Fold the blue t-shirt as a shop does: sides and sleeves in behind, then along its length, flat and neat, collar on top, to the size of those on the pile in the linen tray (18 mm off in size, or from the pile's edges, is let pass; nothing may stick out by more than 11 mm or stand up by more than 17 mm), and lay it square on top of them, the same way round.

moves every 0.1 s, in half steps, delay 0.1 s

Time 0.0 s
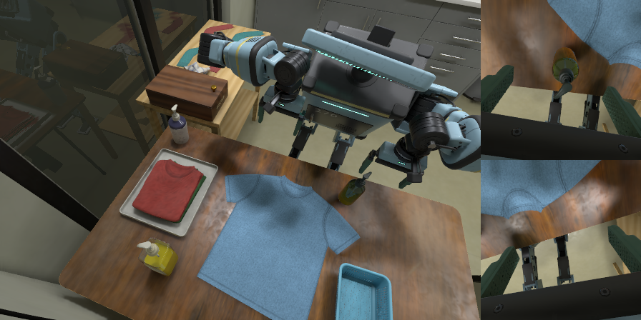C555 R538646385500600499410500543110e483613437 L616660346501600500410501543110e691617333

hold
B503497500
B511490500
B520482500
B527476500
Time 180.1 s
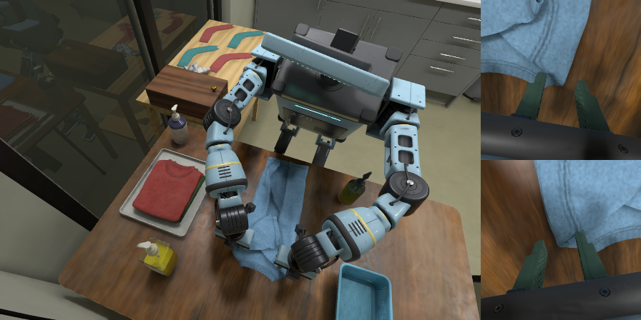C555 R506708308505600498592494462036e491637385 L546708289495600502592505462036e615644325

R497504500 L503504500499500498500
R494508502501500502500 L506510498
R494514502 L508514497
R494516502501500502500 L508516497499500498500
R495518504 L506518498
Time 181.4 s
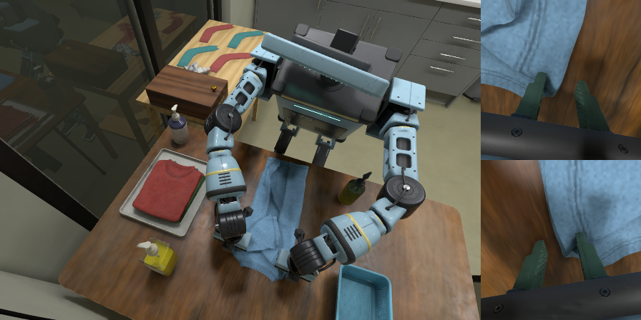C555 R504716309503600498593496462036e492641384 L548716288496600501592504462036e616648325

hold
R500502500 L500502500
R500504500
L500502500
hold
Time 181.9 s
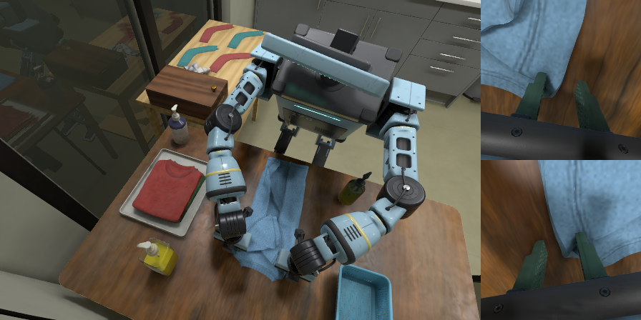C555 R504716309503600498593496462036e492641384 L548717288496600501592504462036e616649325

hold
hold
R500502500 L500502500
R500504500 L500504500
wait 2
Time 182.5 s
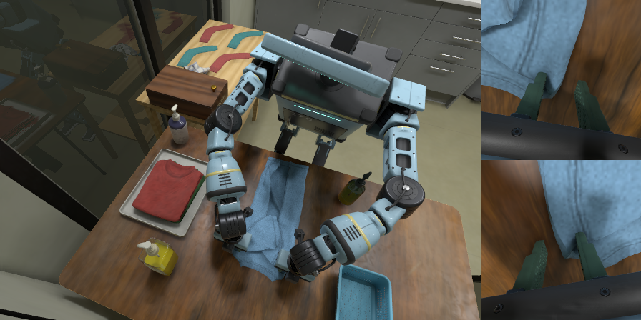C555 R504717309503600498593496462036e492642384 L548717288496600501592504462036e616649325

hold
R500502500 L500502500
R500504500 L500504500
hold
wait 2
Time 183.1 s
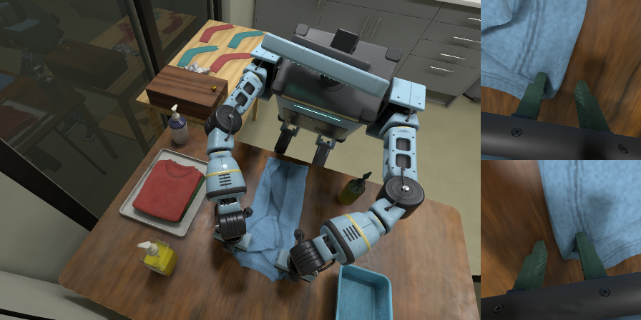C555 R504717309503600498593496462036e492642384 L548718288496600501592504462036e616649325

R498504501 L500502500
L500504500
R500504500
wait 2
L499504498
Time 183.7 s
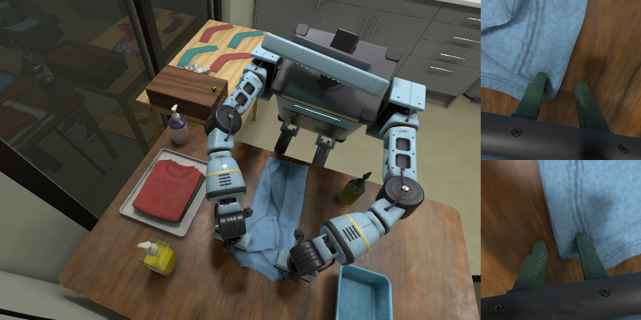C555 R504717309503600498592496462036e492642384 L548718288496600501592504462036e616649325

hold
L500504500
hold
hold
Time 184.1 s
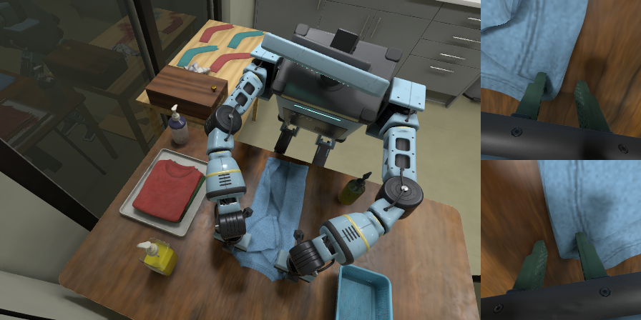C555 R504717309503600498593496462036e492642384 L548719288496600501592504462036e616650325

hold
hold
L500504500
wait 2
R502502499500500500495 L497504500502500499495
R504502499500500500489 L496502501502500499489
R506502498 L494502502499500498500
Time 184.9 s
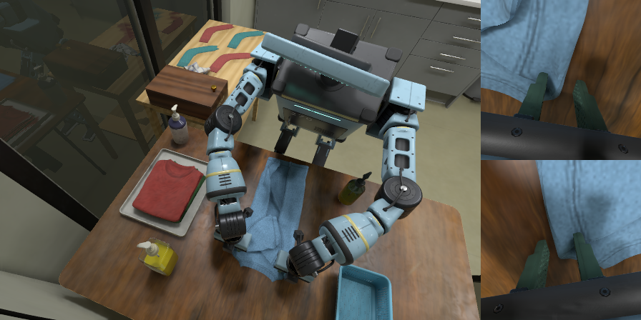C555 R504717308504600498592496462026e492642384 L547719288496600502592504462026e615650325

R505502496501500502494 L494502502499500498494
R506502498 L494502502
R506502498500500500493 L494504502500500500493
R508502497 L492504503
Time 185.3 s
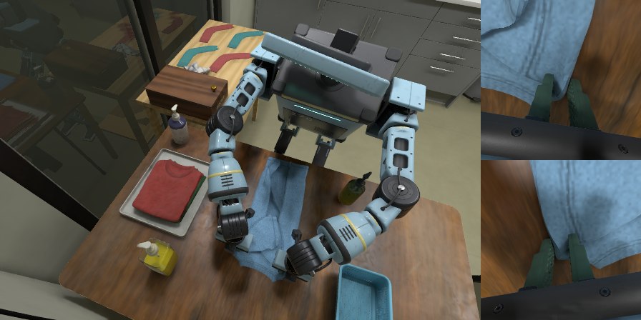C555 R505717308503600498592496462014e493643383 L546719289497600501592503462014e614650325

R505504496500500500494 L492504503500500500494
R508504497500500500494 L491504504500500500494
R509504496 L492504503
L494504502
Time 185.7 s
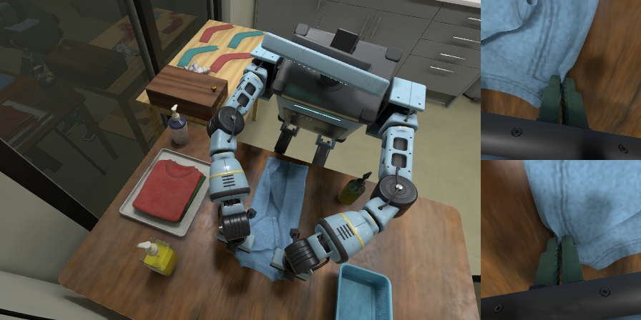C555 R507717307503600498592496462005e494643383 L545719290497600501593503462005e613650326

hold
hold
hold
R501492502497500502500 L500492503496500501500
R504478505492500503500 L502478506492500503500
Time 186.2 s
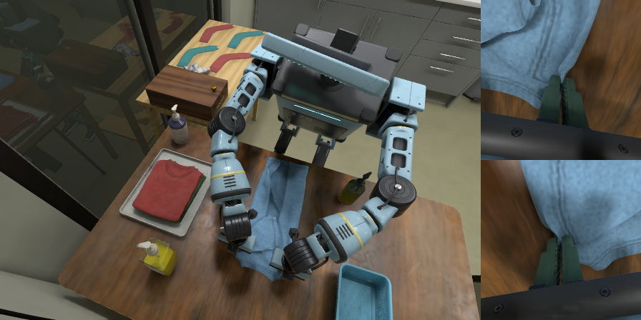C555 R507717307503600498592496462005e495643382 L544719290497600501593503462005e612650326

R503470508488500504500 L505470506489500506500e533468488
R503470510488500504500 L506470511488500507500
R504472515486500505500 L506472515485500506500
R506474518485500506500e475448526 L506472518485500506500
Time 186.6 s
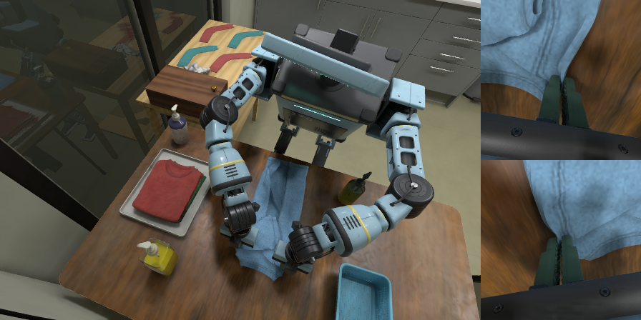C555 R508711309499599489593496462005e489635386 L545712292493599492592504462005e619645324

R508472521485498506500 L509472523485500506500
R511470524483498507500e476456528 L510472527483500507500
R512470526482500506500e469466533 L510470527483500507500
R510466527481500504500e472464533 L510466527483500507500
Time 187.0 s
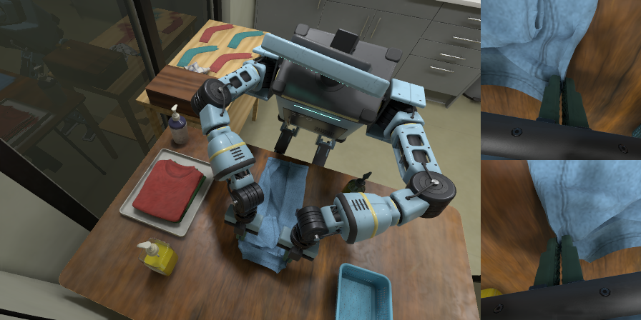C555 R510705314494597476593497463005e483625392 L547706297487597479592504461005e627638322

R510466527482498506500e474472532 L510466527482498509500
R512464526480498507500e472478533 L511464529482500509500
R512466526482500506500e471488531 L511466529483500507500
R510464527482500506500e473490530 L510466527483500507500
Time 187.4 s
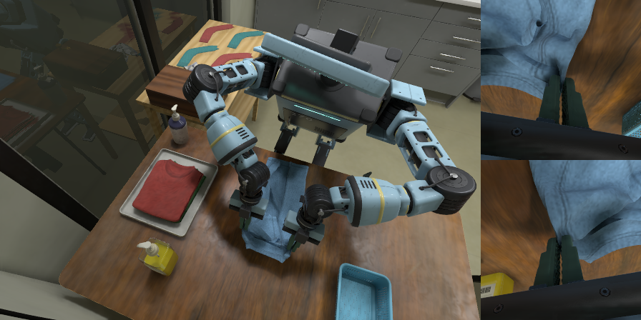C555 R512697320490592462594496465005e477618399 L550698303481592465592504461005e634632322

R510468527484498505500e480486527 L510468527483500507500
R511470524485498506500e481492524 L510470527485500506500
R508472521485500506500e480504520 L511474524486500505500
R507476520486500505500e483502517 L509474523486498505500
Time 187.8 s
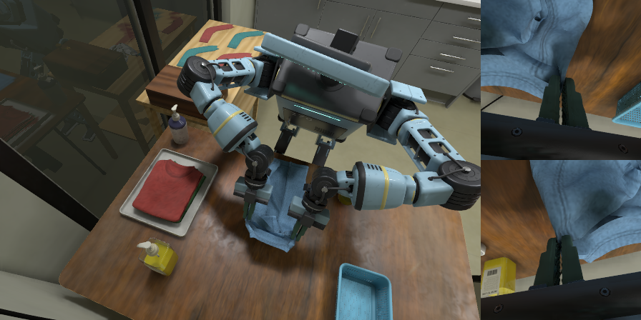C555 R514690326486586450594495466005e472616406 L552691309476586454592504460005e639627323

R507478520490500503500e491494514 L508478521488498504500
R506480515492500503500e496490511 L505482516492500503500
R504490509495500504500e499492506 L504492509497500502500
R501498502498500501500e501496502 L501498502
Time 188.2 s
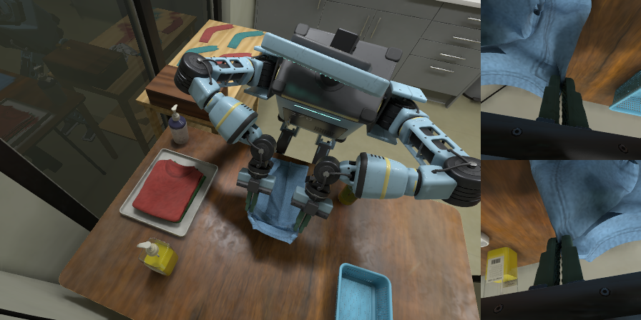C555 R516685329484581444594495466005e469615409 L553687313474581448592504461005e640623324

Re500500500
hold
hold
hold
hold
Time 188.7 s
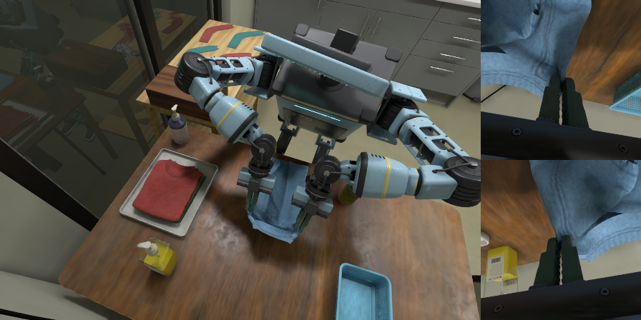C555 R516685329484581443594495466005e470615409 L553687313473581448592505461005e640623324

hold
R499500498 L499500498499500498500 B499500500
R498500497 L499500496 B498500500
R498500497 L499500496 B497500500
R498500494 L498500494 B496500500
R496500491 L496500491 B495500500
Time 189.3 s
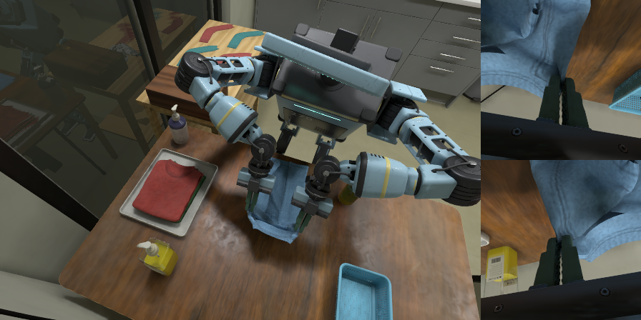C555 R516685329484581443594496466005e470615410 L554687313474581447592504461005e640623324

R494500489 L494500489 B494500500
R495500486 L493500488 B493499500
R495500486 L492498486 B492499500
R493500483 L492500486 B491500500
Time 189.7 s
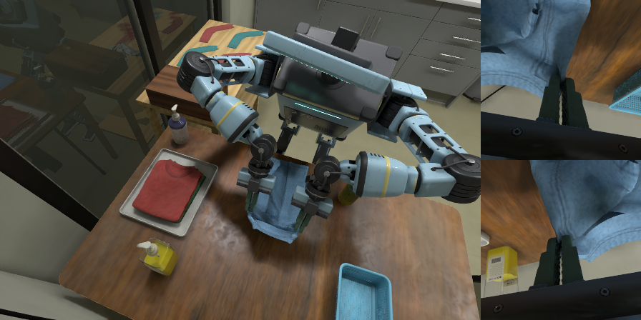C555 R516685329484581443594496466005e471616411 L553687313474581447592504461005e641624327

R491500482 L493500483 B490500500
R493500480 L493500480 B489500500
R490500480 L492498479 B489500500
R489498478 L491498477 B488499500
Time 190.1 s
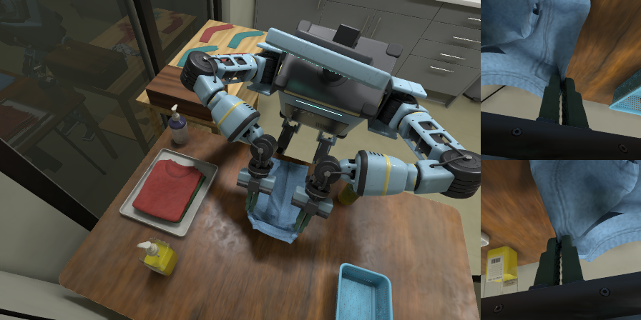C555 R516685329484581444594495466005e473617414 L553687313474581447592504461005e641625330

R489500476 L489500476 B487499500
R489500476e508500491 L488500477e493498500 B486500500
R488500474 L488500474e491496502 B485500500
R488498474498500501500 L490498473 B485499500
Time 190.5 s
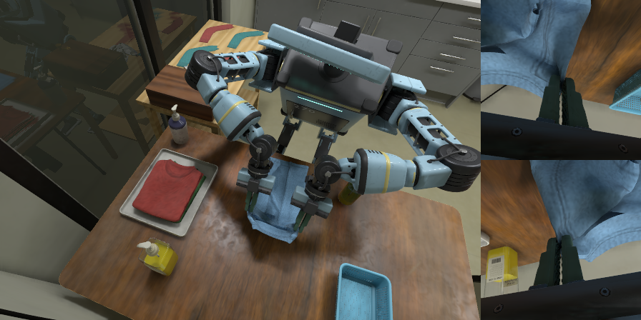C555 R515686329484581444594495466005e477618418 L553687313474581447592504461005e642625336

R485502474 L487500472 B485499500
R486500471 L484500472 B485499500
R487500470 L487500470 B484500500
R489500471 L489498471 B483500500
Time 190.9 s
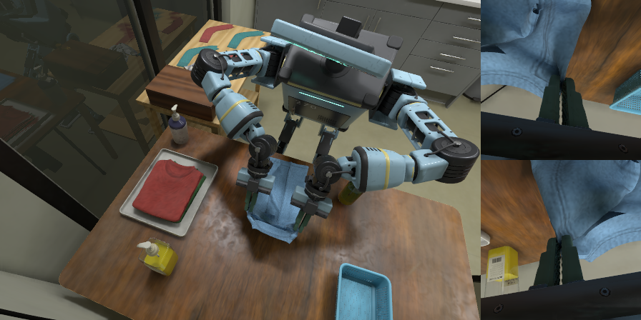C555 R515685329484581443594495466005e481619422 L553687313474581447592504461005e642626342

R487500470 L489500471 B483500500
R486498471 L486500471498500501500 B483499500
R485500469 L486500468 B483499500
R486500471 L487500470 B484499500
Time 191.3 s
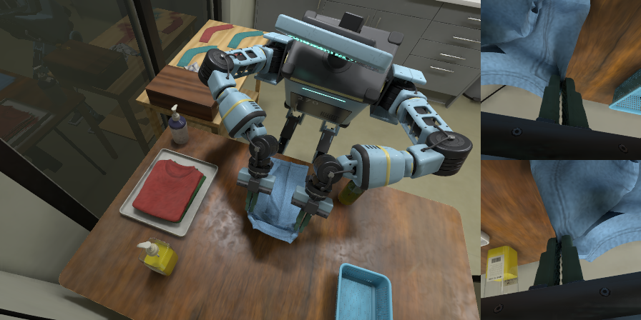C555 R516685329484581443594495466005e486622426 L553687313474581447592504461005e643628348

R487500470 L487500470 B484500500
R486500468e517506483 L485500469 B483500499
R487500470 L486498471 B483499499
R486498471 L487498472 B484499500
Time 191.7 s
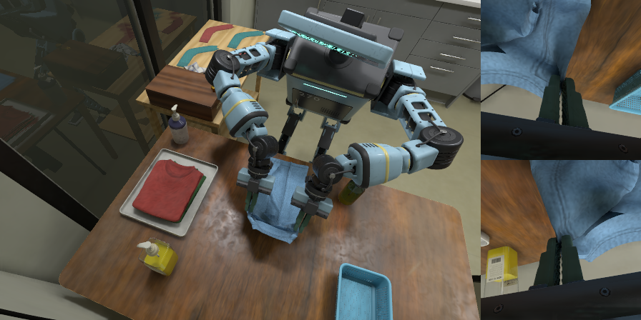C555 R516686329484581443594495466005e492624429 L553687313474581447592504461005e642630355

R485500474 L487500472e482502503 B484499501
R486500471 L489502471 B485500500
R490500473 L490498473 B485500500
R488500474 L488500474 B486500500
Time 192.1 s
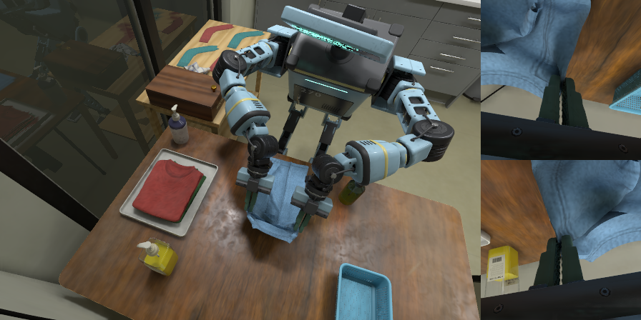C555 R515685330484581443594495466005e497626432 L553687313474581447592504461005e641631362

R488500477 L488500474 B486499500
R489500476 L488500477 B487499500
R489500476 L491500477 B488499500
R492500479 L492498479 B488500500
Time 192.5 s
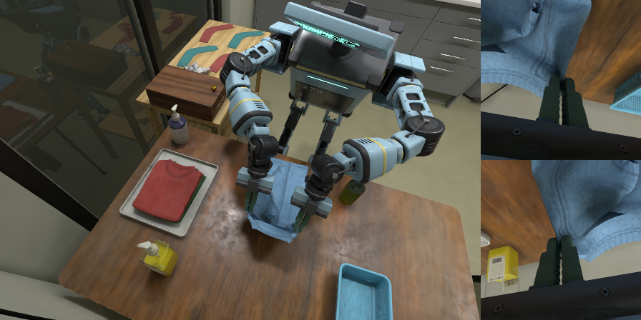C555 R515685330484581443594495466005e503630435 L553687314474581447592504461005e639633369

R491502482 L493500480 B489500500
R491498482 L494500482 B490500500
R492498483 L491500484 B491500500
R492502486 L491500484 B492500500
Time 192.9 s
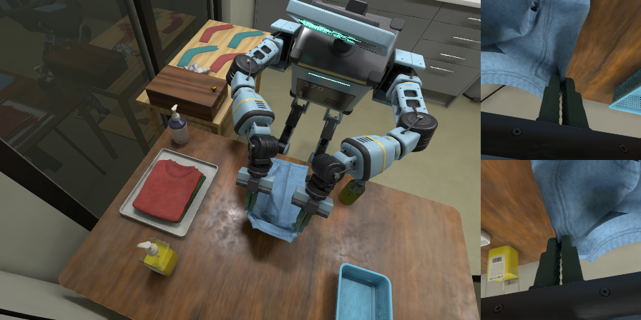C555 R516685330484581443594495467005e508633436 L554687314474581447592504461005e638635374

R493500488500500503500 L495500486 B493499500
R496500488 L497500490 B494499500
R496500491 L497500492 B495500500
R497500492 L497500492 B496500500
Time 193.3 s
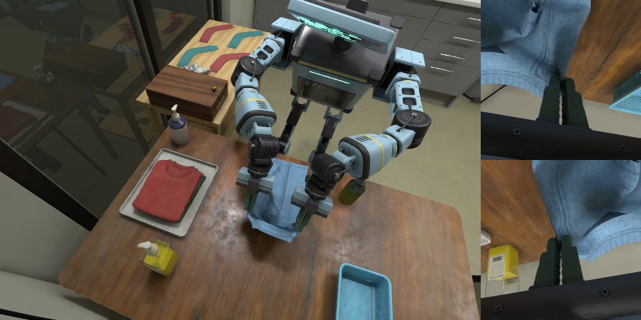C555 R516685330483581443594496467005e512634437 L553687314474581447592504461005e636636378

R498500494 L498502494 B497500500
R498500497 L498500497
L499500498
hold
